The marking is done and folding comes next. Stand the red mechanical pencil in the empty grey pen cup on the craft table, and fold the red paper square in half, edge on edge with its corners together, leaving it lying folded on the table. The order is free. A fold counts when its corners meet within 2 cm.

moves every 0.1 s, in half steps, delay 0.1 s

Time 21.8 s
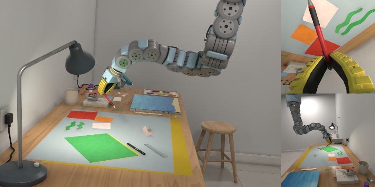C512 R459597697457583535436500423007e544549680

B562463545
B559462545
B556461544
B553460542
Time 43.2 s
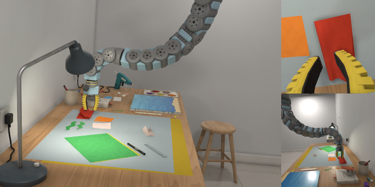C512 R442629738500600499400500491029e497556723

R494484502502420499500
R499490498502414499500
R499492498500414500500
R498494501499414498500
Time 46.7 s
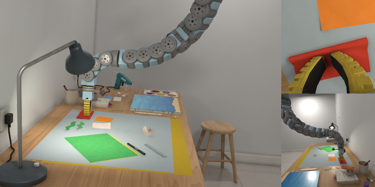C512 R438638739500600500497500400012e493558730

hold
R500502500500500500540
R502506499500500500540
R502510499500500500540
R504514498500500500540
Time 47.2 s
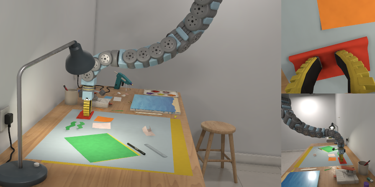C512 R438638739500600500497500400049e493558730

R504512500500500500529
R506512498
hold
hold
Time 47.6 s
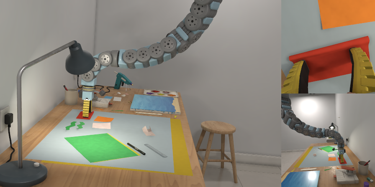C512 R438639739500600500497500400079e493558730

R505512496
hold
hold
R505482496
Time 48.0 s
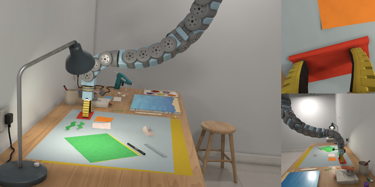C512 R438639739500600500497500400079e493558730

R505452496
R499430498
R494422502
R488412503
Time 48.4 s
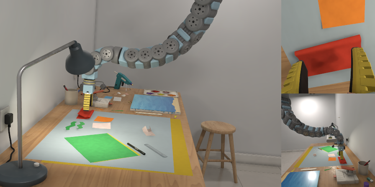C512 R438628738499600500497500400082e494556726

R481406502
R482420499
R487440499
R494468502
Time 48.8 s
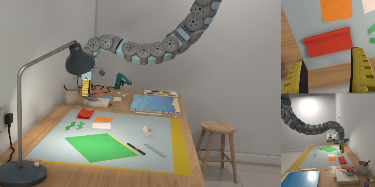C512 R435610738499600500497500400082e491548723

hold
R502502499
hold
R500500500500504500460
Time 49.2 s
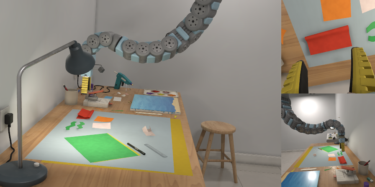C512 R435607739500600500497500400082e490545724

R503512501500526500460
R503524501500550500460
R504534500500572500500
R504540500500584500500
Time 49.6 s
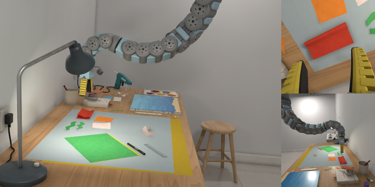C512 R435611739500600500471500404082e490546724

R504544500501590502500
R504544500501590502460
R507544495498590501473
R504542500499590503500
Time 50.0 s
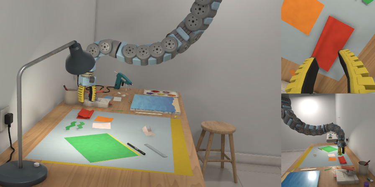C512 R436621739501600500417501444037e491551726

R503540501501582502500
R502542499500568500500
R496540502501544502500
R494538501501522502500
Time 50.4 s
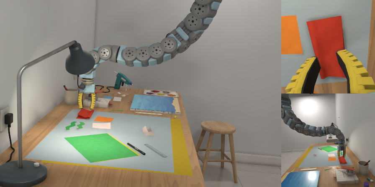C512 R437630739501600500400501497037e491555728

R491534499
R487526501499502503500
R494520502e491494519
R500516500e497494514
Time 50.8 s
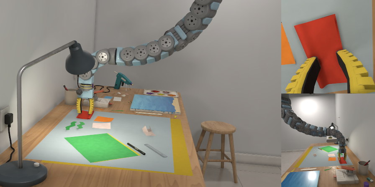C512 R435637739501600500400501503037e489555732

R500508500e501498506
R502504499500500500500e500502500
Re500508496
hold
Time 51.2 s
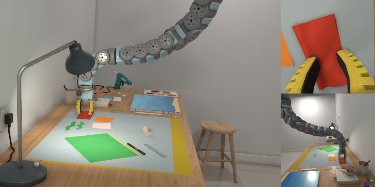C512 R435638739500600500400500503037e488554734

hold
R506506499500500500490
R509506501500500500490
R508506499
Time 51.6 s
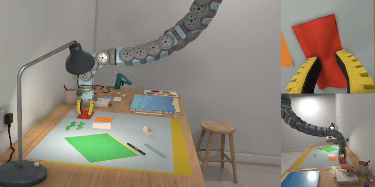C512 R435638739500600500400500504029e489555733

hold
R506506499
hold
hold
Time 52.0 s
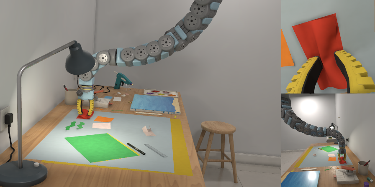C512 R435638739500600500400500504028e490556732

hold
R508506499500500500490
R513506499499500498490
hold
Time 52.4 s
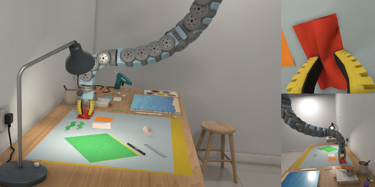C512 R436638739500600500400500504024e490556732

hold
hold
hold
hold
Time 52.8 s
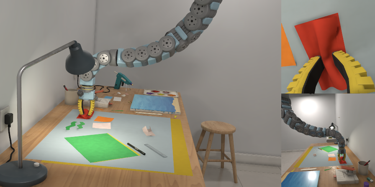C512 R436638739500600500400500504021e491557732

hold
hold
R504484498
R504464498
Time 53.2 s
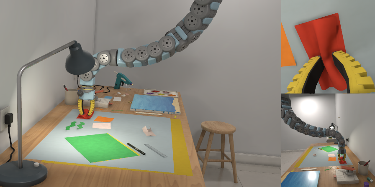C512 R437637739500600500400500504020e491557731

R499458498
R498462501500498500503
R500480500
hold
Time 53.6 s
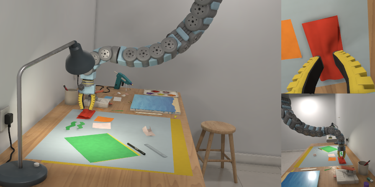C512 R437630738500600500400500503024e492555728

hold
hold
R499482477500500500540
R497460451500500500540
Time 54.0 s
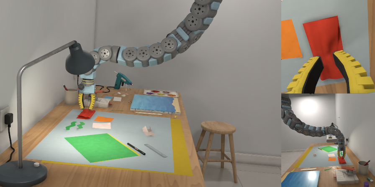C512 R437629738500600500400500503029e492555728

R494446431500500500540
R494440424500500500534
R494436420
R494440424502500499500
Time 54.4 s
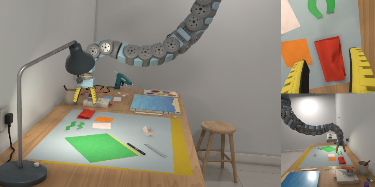C512 R436617723499600499400499503086e492551717

R495450437
R496464456e494464476
R498480479e494472492
hold
